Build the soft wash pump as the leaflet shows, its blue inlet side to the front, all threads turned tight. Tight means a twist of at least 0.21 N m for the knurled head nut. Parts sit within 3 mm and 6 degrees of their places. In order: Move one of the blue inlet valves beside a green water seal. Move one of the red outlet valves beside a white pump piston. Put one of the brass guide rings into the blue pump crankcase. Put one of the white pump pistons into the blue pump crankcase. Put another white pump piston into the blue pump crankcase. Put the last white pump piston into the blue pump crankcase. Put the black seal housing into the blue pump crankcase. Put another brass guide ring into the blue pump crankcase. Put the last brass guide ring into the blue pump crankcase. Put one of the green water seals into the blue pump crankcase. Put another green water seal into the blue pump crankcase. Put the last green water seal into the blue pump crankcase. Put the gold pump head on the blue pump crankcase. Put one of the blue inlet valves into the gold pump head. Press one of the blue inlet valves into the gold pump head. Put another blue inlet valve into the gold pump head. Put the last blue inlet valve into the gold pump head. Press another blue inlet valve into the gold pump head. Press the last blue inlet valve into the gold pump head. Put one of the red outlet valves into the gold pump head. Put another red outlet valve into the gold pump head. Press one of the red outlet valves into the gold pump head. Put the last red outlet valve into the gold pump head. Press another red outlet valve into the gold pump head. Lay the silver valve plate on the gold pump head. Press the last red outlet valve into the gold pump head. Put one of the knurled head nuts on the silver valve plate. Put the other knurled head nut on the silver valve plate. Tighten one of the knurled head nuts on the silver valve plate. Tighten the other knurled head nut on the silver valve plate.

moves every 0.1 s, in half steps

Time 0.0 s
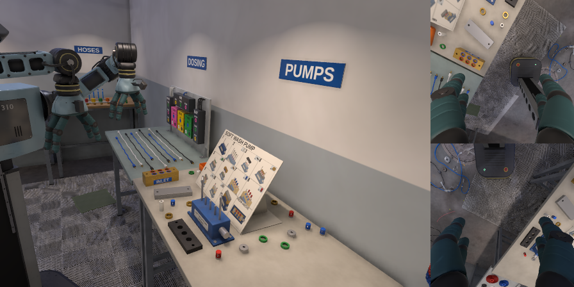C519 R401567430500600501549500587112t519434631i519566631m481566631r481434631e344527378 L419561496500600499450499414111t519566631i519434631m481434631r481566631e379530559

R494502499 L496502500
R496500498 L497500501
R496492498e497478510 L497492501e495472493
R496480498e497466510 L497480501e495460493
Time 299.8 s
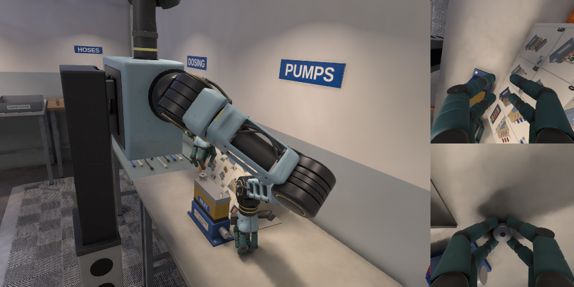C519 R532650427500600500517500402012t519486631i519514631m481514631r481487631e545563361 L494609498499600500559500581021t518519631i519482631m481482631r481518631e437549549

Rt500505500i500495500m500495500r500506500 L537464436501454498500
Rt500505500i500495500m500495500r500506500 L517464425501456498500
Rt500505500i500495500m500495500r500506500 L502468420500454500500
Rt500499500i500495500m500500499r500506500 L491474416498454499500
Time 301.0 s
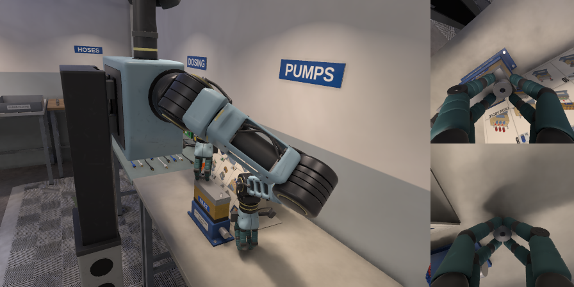C519 R532647427500600500517500402000t519493631i519509631m481509631r481492631e545562360 L494609471500600500509500600021t518519631i519482631m481482631r481519631e458559539

R498468499
R498476499
hold
hold
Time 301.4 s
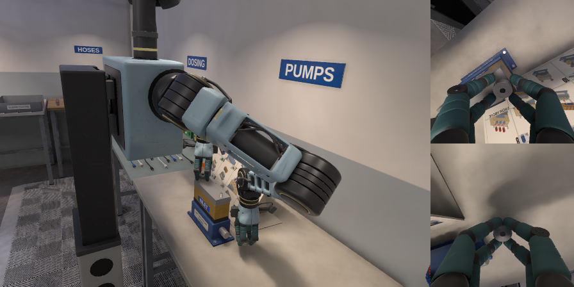C519 R531643426500600500517500402000t519493631i519509631m481509631r481492631e545560358 L494609471500600500509500600021t518519631i519482631m481482631r481519631e458559539

R499502502
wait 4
L497502501
hold
hold
hold
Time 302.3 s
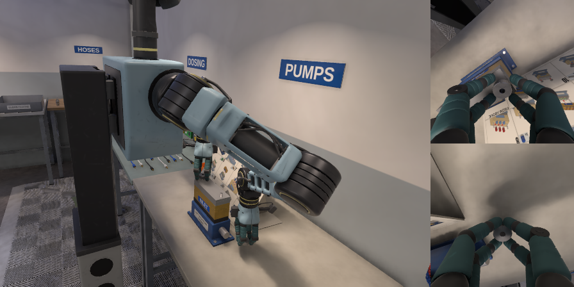C519 R531643426500600500517500402000t519493631i519509631m481509631r481492631e545560358 L494609471500600500509500600021t518519631i519482631m481482631r481519631e458559539

R496478500500494500500
R490452502500488500500e513462489
R480418503500474500500
R469396504500464500500
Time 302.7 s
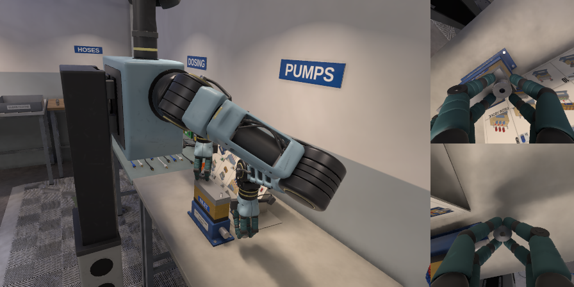C519 R530634427500600500526500403000t519493631i519509631m481509631r481492631e546557357 L494609471500600500509500600021t518519631i519482631m481482631r481519631e458559539

R455384512500456500500
R444382520499452502500
R433386532497452501500
R426392542497452501500
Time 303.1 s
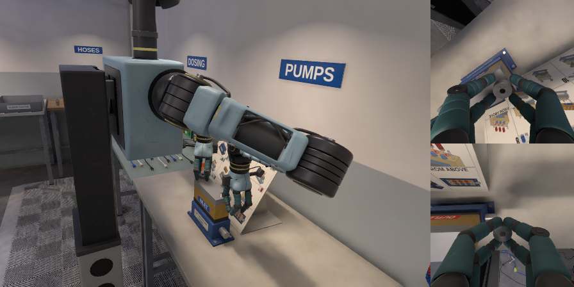C519 R521614430500600500550500414000t519493631i519509631m481509631r481492631e549552359 L494609471500600500509500600021t518519631i519482631m481482631r481519631e458559539

R424402548498454499500
R427418547500458500500
R441448539500468500500
R455478528500478500500
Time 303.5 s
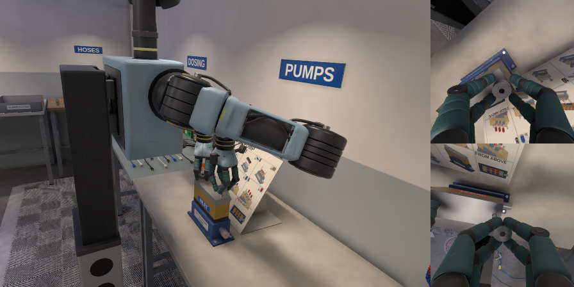C519 R510601438501600500568500427000t519493631i519509631m481509631r481492631e553550374 L494609472500600500509500600021t518519631i519482631m481482631r481519631e458559539

R474496515
hold
hold
hold
R509510514499500502500
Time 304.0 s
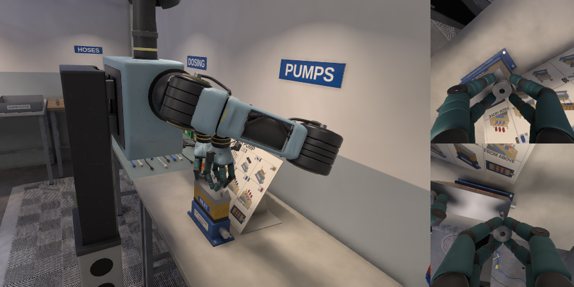C519 R508601439500600500571500429000t519493631i519509631m481509631r481492631e553550378 L494609472500600500509500600021t518519631i519482631m481482631r481519631e458559539

R518516526e506482514
R518522526 L500504500
R512522516t499504499i501490496m501492497r501508497
R504520505
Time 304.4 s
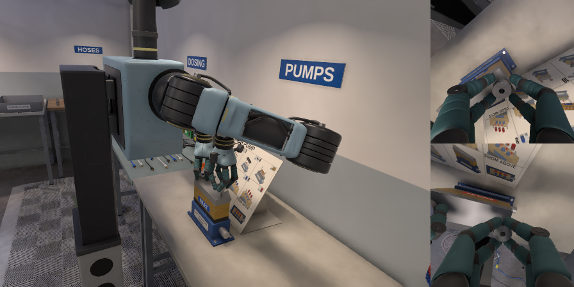C519 R510604442500600499571500429000t519493631i519509631m481509631r481492631e553550380 L494609472500600500509500600021t518519631i519482631m481482631r481519631e458559539

R500518500
R498516499
R498514499i501491496m501493497r501509496
R498516499
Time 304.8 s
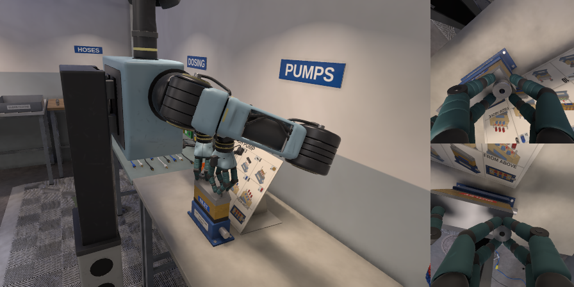C519 R510606442500600500571500429000t519492631i519508631m481509631r481492631e553551380 L494609472500600500509500600021t518519631i519482631m481482631r481519631e458559539

R498516499
R498516499
R499516502
Rt499506497i501491496m501493497r501509496
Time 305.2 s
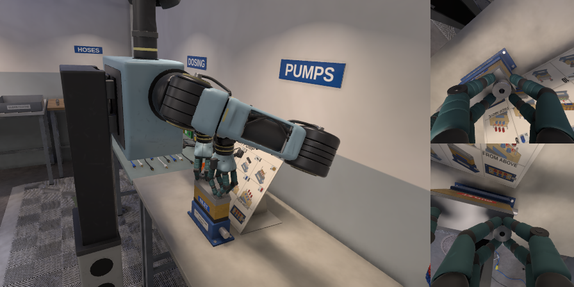C519 R510608442500600499571500429000t519492631i519509631m481509631r481492631e553552379 L494609472500600500509500600021t518519631i519482631m481482631r481519631e458559539

Ri501491496m501493497r501509496
Rt499505498i501491496m501492497r501508497
hold
hold
R500504500501536498500t500502499i501495498m501496498r501504498 L498502499500542500500t500496500i500505500m500505500r500495500
